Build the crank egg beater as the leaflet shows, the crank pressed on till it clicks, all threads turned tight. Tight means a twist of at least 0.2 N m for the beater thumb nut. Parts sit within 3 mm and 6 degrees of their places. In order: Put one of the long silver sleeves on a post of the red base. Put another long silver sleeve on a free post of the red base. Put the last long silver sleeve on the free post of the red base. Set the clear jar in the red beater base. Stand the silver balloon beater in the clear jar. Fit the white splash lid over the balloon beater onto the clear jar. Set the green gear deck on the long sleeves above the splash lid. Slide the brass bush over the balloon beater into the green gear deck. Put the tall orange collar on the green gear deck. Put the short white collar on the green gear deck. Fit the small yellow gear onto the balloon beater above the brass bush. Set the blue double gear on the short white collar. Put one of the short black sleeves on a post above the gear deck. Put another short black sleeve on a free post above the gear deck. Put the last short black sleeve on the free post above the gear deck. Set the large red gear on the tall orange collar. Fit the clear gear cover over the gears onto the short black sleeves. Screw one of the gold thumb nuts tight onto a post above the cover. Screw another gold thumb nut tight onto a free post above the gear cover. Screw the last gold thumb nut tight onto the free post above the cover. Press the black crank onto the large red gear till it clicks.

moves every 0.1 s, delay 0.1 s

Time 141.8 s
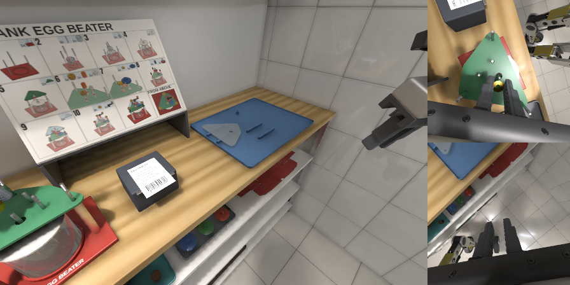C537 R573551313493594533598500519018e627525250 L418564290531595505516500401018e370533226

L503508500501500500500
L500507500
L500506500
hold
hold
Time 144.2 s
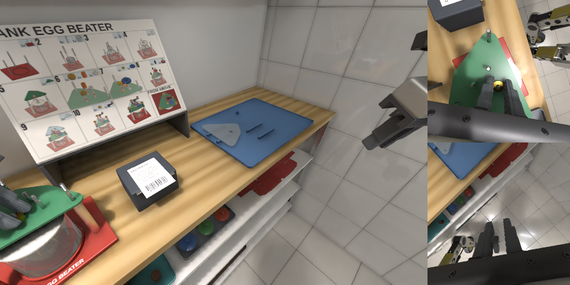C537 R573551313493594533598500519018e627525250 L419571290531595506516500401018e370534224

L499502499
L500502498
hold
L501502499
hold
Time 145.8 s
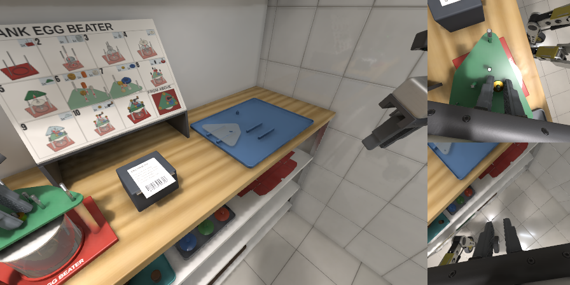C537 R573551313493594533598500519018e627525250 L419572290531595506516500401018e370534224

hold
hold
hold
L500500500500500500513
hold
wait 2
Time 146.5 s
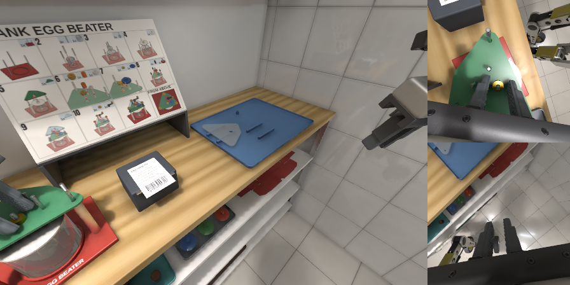C537 R573551313493594533598500519018e627525250 L419572290531595506516500401031e370534224

L500496500
L500487500
L496479500500499500500
L488474499500498499500
L475481499500496497500e501505489
Re500501501 L462496499501493496500e502509480
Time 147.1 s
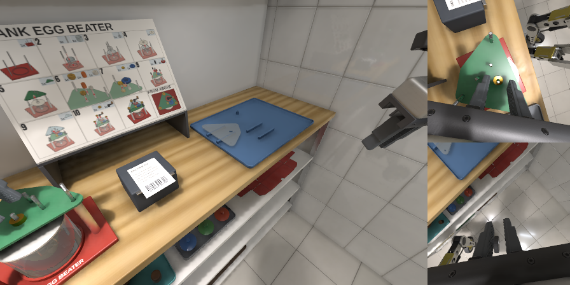C537 R573551313493594533598500519018e627526250 L416563290532595506518501402031e370534223

L454508500501492495500e503510477
L453512502501492495500
L453515505501492496500
L454516509501491496500
L454517511502490496500
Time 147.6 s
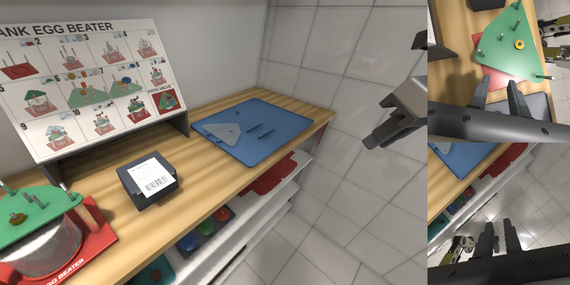C537 R573550313493594533598500519018e627525250 L391567291539591513533500406031e371536215

L455517513502490496500
L456518515502490496500
L457519517503491496500
L457519518503491496500
L457518518503491496500
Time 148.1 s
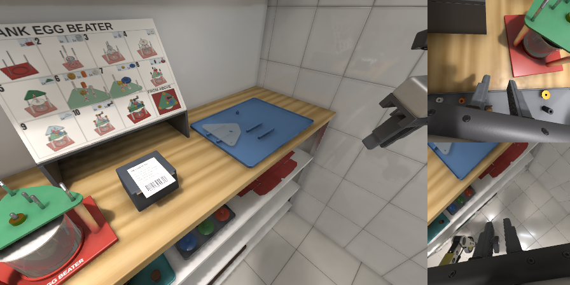C537 R573550313493594533598500519018e627525250 L367577299543587524549500413031e370535220

L460519518503492496500
L465520516502492497500
L475520512502494499500
L488518506
L497513502500499500500
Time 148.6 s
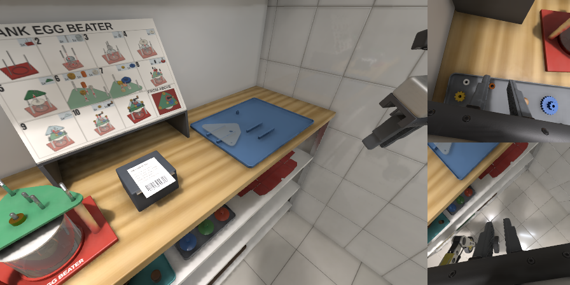C537 R573550313493594533598500519018e627525250 L350586306545583533560500420031e370534231

L500506501
hold
hold
L501507500
L501514501
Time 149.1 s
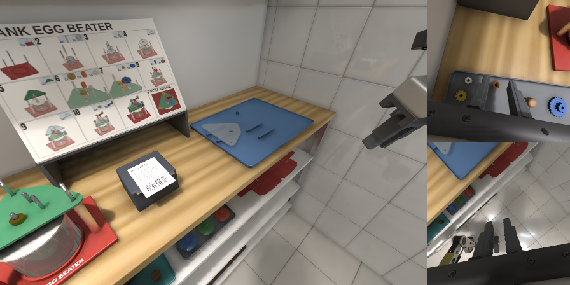C537 R573550313493594533598500519018e627525250 L349589307545583533560500420031e370534233

L501519501
L501520501
L500519500500501500500
L500515500
L500508500
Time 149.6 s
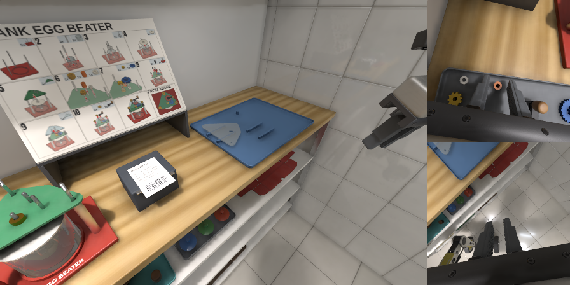C537 R573550313493594533598500519018e627525250 L350599307545583533560500420031e370536236

hold
L500500500
L500500500500500500469
hold
hold
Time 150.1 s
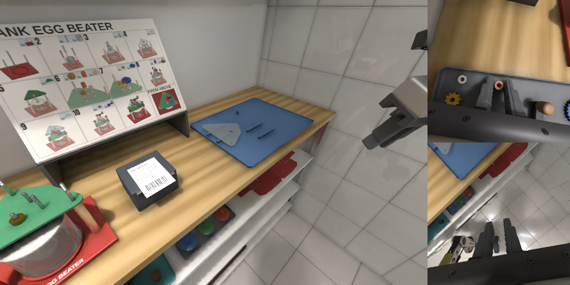C537 R573550313493594533598500519018e627525250 L350601307545583533559500420013e371536236

hold
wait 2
L500491500
L502481499
L512473496501502500500
L522469493501504500500
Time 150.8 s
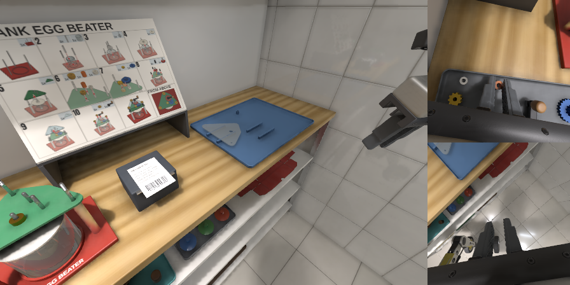C537 R573550313493594533598500519018e627525250 L351595306545583533559500419013e370535234

L531468490500507500500
L538470488499508500500
L541471486499508499500
L541471486500509499500
L542472488500510499500
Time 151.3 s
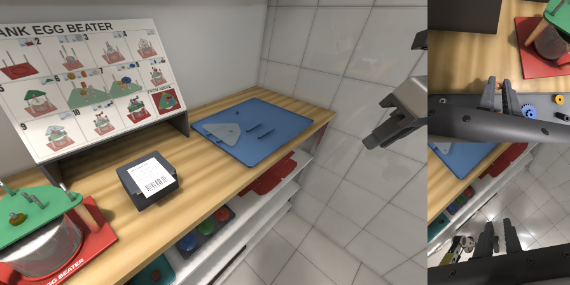C537 R573550313493594533598500519018e627525250 L369579300548583527549500413013e370534220

L543472490500510499500
L544473492500509499500e502502495
L545474494500509499500e500502500
L546476499500508499500e499501507
L546479503499508499500
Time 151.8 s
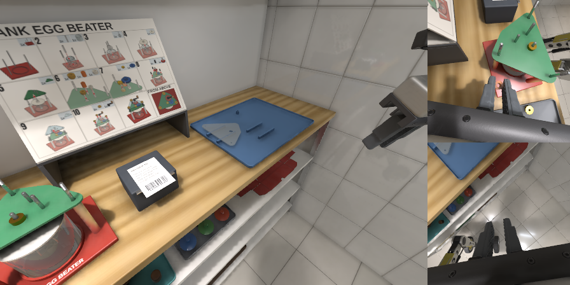C537 R573550313493594533598500519018e627525250 L393564296552583519533501406013e371534215

L543483506500508500500
L537489507500507500500
L524500505500504499500
L511509503500502499500
L503508501
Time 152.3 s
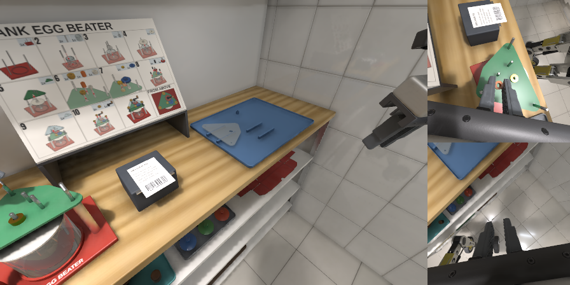C537 R573550313493594533598500519018e627525250 L411559298554583513523500403013e370533223

L501503500
hold
hold
L506502502
L512504503
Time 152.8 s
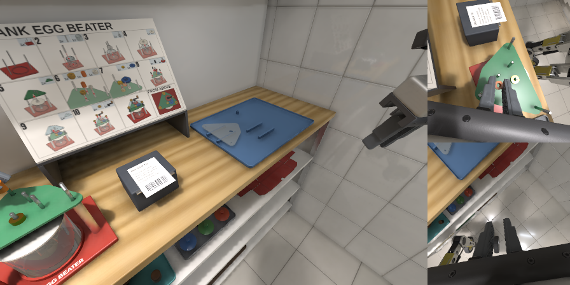C537 R573550313493594533598500519018e627525250 L412561299554583513522500403013e370533223

L513506503
L510506502
L505506501
L502506500
L500506500
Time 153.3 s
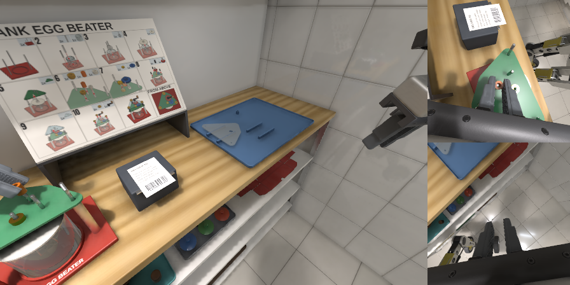C537 R573550313493594533598500519018e627525250 L417564300554583512522500402013e370533224

L500505500
hold
hold
hold
L499506500
L500511500
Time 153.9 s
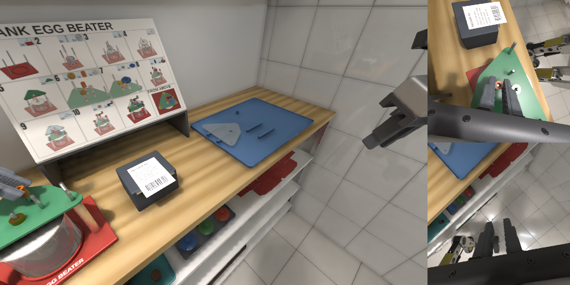C537 R573550313493594533598500519018e627525250 L417566300554583512522500402013e370533224

L500511500
L500509500
hold
L500502500
hold
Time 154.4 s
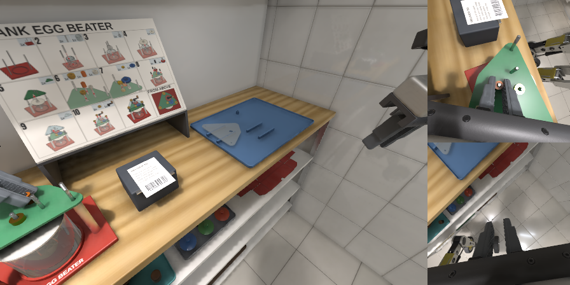C537 R573550313493594533598500519018e627525250 L417570300555583513522500402013e370533223

hold
L500501500499500500513
hold
L500501500500500500500
hold
L500494500
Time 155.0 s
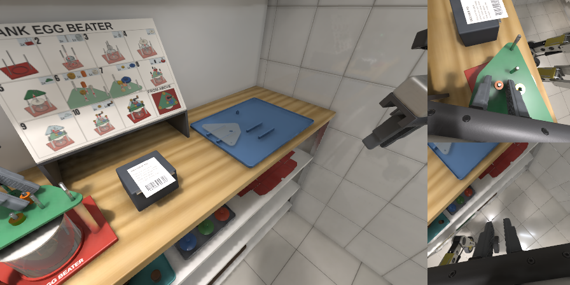C537 R573550313493594533598500519018e627525250 L417571300555583512522500402026e370533223

L500484501
L497473501500500500495
L491465500500499501500
L478471501499497504500
L461489502497493508500
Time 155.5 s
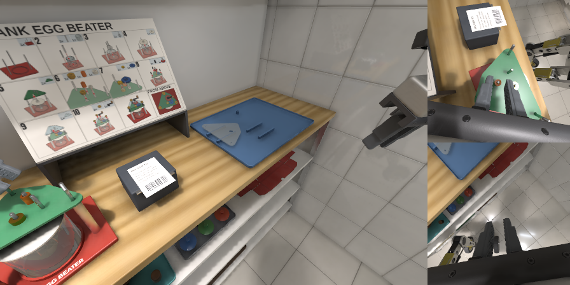C537 R573550313493594533598500519018e627525250 L412557300552584513524500403021e370533225

L449505503497491510500
L445514504497491510500
L446519506496492510500
L447522509495492511500
L448523512495491511500
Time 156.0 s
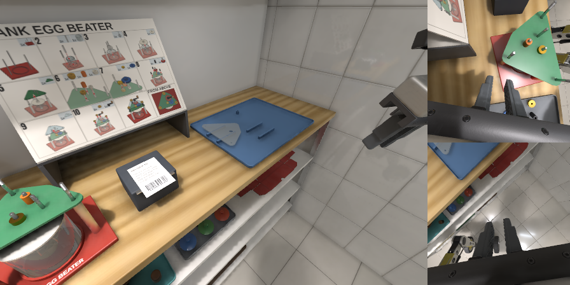C537 R573550313493594533598500519018e627525250 L387563302536592514538499408021e370532225

L448524513495490511500
L449526515495490512500
L450526516494490512500
Re499500500 L451526517494491511500e503499530
L452526517494491510500e505499534
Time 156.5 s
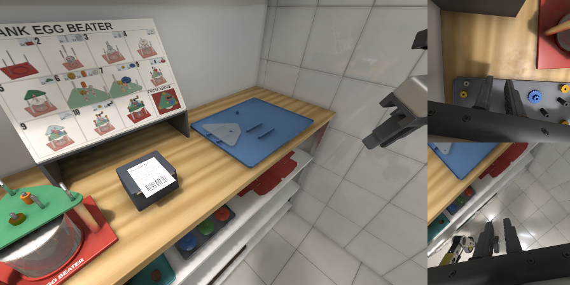C537 R573550313493594533598500519018e627526250 L357577311513599507556499417021e371533238

L453525517494491510500e508501537
L457527515494492509500e510503540
L469525511496494507500e509504533
L484522506498497504500e506504518
L494516502
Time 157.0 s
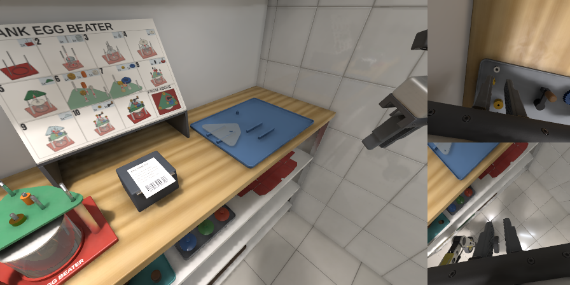C537 R573550313493594533598500519018e627526250 L339589317501600500566499425021e375534254

hold
hold
hold
L500507500
L500514500
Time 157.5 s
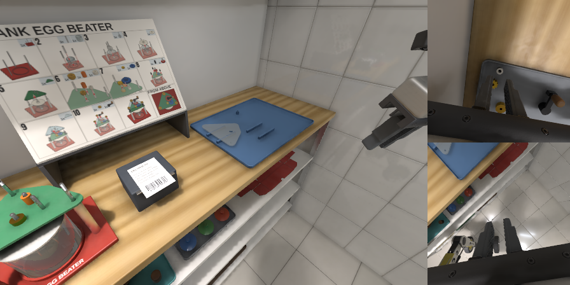C537 R573550313493594533598500519018e627526250 L338592317500600500566500425021e375535256

L500519500
L501520501500501501500
L501518501
L501514500
L500508500
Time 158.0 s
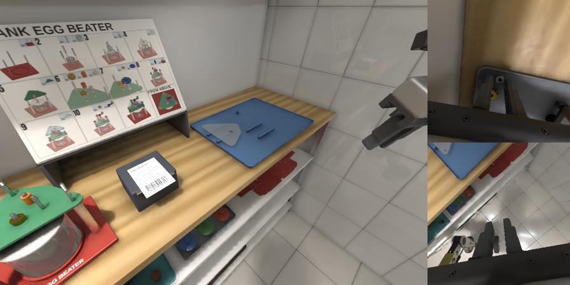C537 R573550313493594533598500519018e627526250 L338602317499600500565500424021e376538256

L500503500
hold
L500500500500500500479
hold
hold
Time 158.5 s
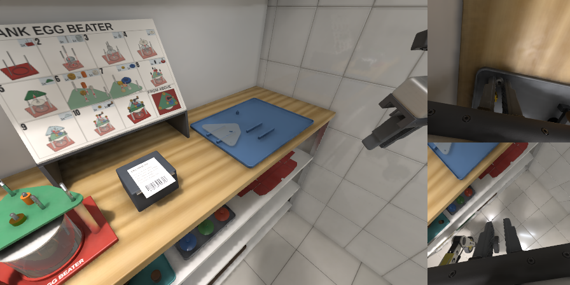C537 R573550313493594533598500519018e627526250 L338603317499600500565500424012e376538257

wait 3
L500491500
L502481499
L512474494500501500500
L523472488500503500500
L532473483500505500500
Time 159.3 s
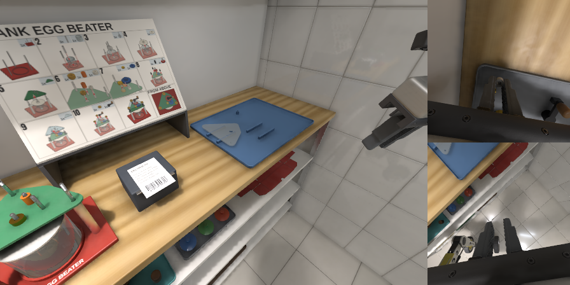C537 R573550313493594533598500519018e627526250 L340597316499600500565500424013e374536253

L539476480500506499500
L542478479500507499500
L542478478500506499500
L542479478499506499500
L542478479499506499500
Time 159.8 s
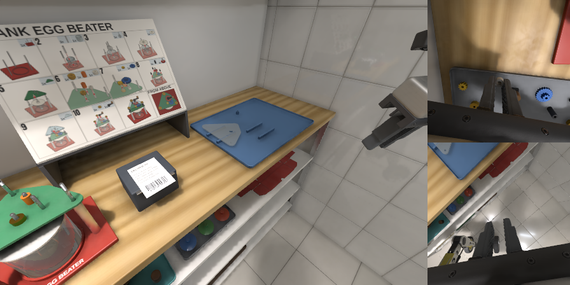C537 R573550313493594533598500519018e627526250 L360584306499600501556501417013e370533234

L542478480499507499500
L543478481499507499500
L544479482499507500500
L545479485500508499500
L546479488500507499500
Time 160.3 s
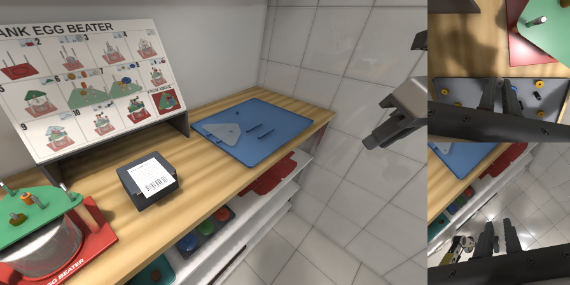C537 R573550313493594533598500519018e627526250 L383572295499600500545501411013e370533226

L546479492499506499500
L547479498499506499500
L548481504499506499500
L545484507500506500500e505492537
L539489508500505500500e506490533
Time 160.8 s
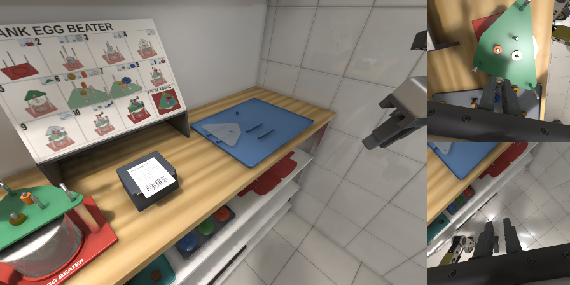C537 R573550313493594533598500519018e627526250 L408561292499600500534501406013e371531236

L525500505500503499500
L511510503
L503509501
hold
hold
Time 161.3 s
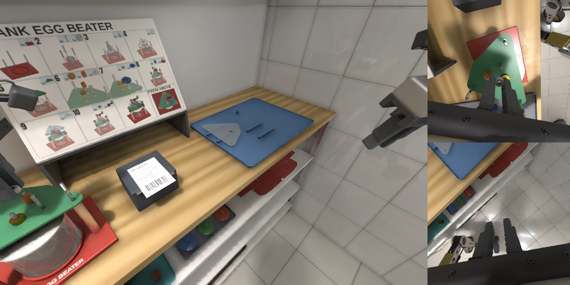C537 R573550313493594533598500519018e627526250 L420560295500600500530501404013e372529246

L506504501
L511508503499500501500
L508509502
L503508501
L500507500
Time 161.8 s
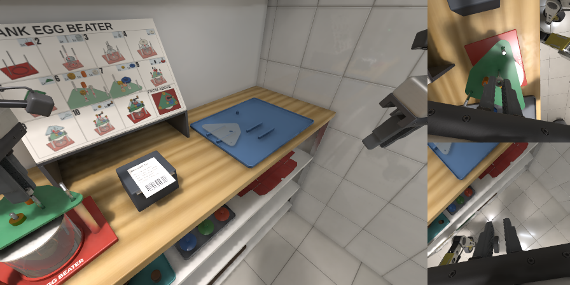C537 R573550313493594533598500519018e627526250 L423563295498600499529500404013e373529248

L500506500
L500504500
hold
hold
hold
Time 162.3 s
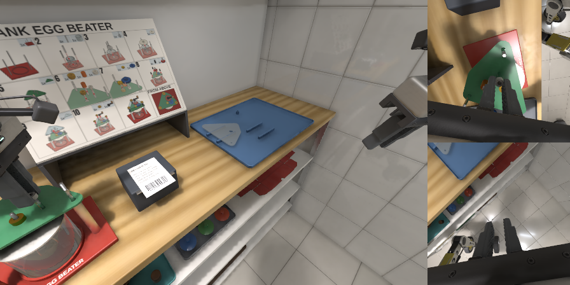C537 R573550313493594533598500519018e627526250 L423566295499600500530500404013e373529248

L500506500
L501512500
L501513500
L500511500
L500509500
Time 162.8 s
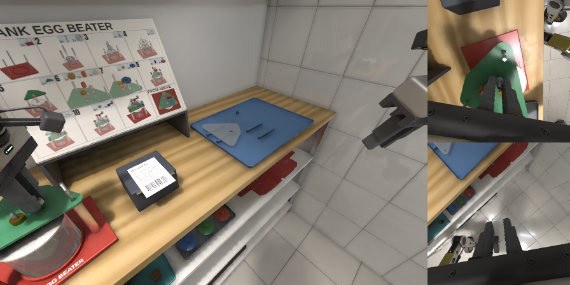C537 R573550313493594533598500519018e627526250 L423570296499600500530500404013e373530247

L500508500
L500505500
hold
hold
L500500500500501500513
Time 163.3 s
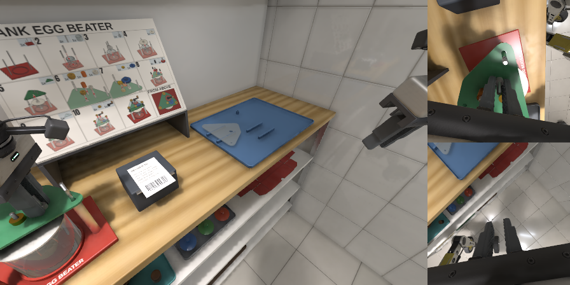C537 R573550313493594533598500519018e627526250 L423573296499600500530500404013e372531247

hold
hold
hold
L500498500
L500490500
L500480500
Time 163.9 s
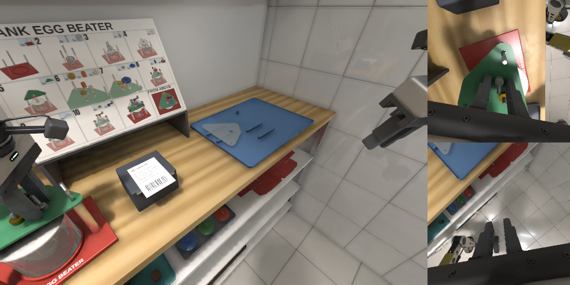C537 R573550313493594533598500519018e627526250 L423572295499600500529500404026e372531247

L498469500
L494464499500498499512
L481476495501488497500
L466494491502477495500
L456506489503471494500
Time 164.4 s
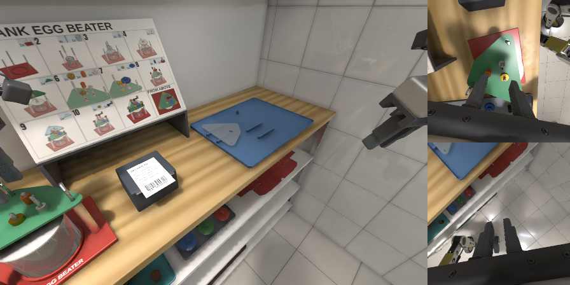C537 R573550313493594533598500519018e627526250 L417559294502600501540500408038e372529245

L452512490503470495500
L450514496504472496500
L451515502504474496500
L454515507505472496500e501505475
L456514510506470497500e502505481
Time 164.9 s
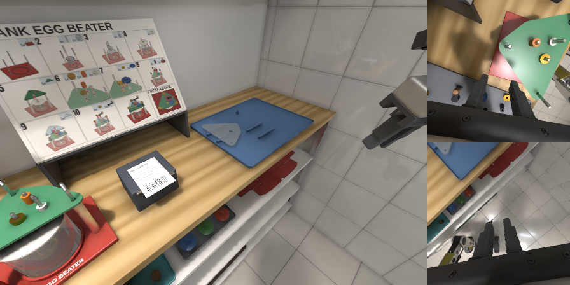C537 R573550313493594533598500519018e627526250 L391565292509599511581499441038e370533221

Re500500501 L456514514507468498500e502504487
L455516516507467499500e501501492
L453517519508468499500e501499498
L451517521508468500500e500500503
L451516522508468501500e499500509
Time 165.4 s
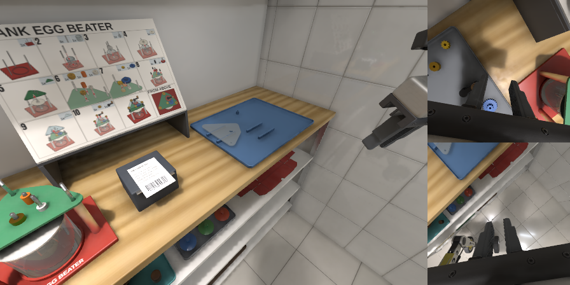C537 R573550313493594533598500519018e627526251 L366574300501596527600499497038e371534215

L451517522507469502500
L451517522507469503500
L451517522507469504500
L454518520506471504500
L461518517505475504500
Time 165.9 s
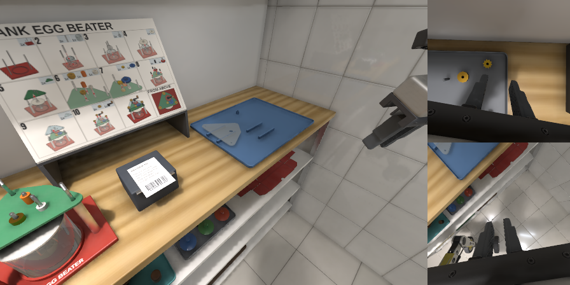C537 R573550313493594533598500519018e627526251 L340583311480592533585500553038e370534222

L477518511503485503500
L491517505
L499511502501499501500
hold
hold
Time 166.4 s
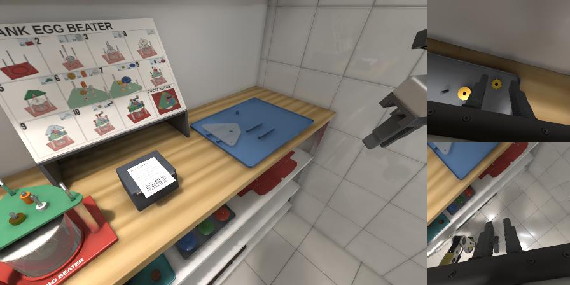C537 R573550313493594533598500519018e627526251 L331591315470590532573500568038e370534229

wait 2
L500500500
L500504500
L500510500
L500516500
L500520500
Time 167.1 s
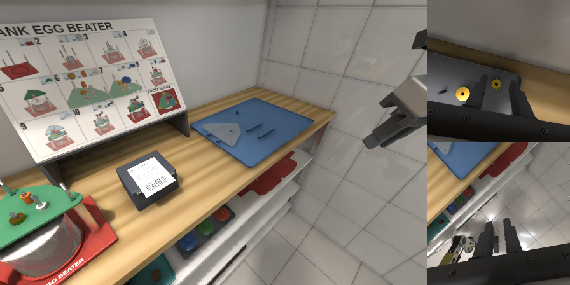C537 R573550313493594533598500519018e627526251 L331593315470590532573500568038e370534230

L500520499
L500517499
L500511499
hold
L500501500
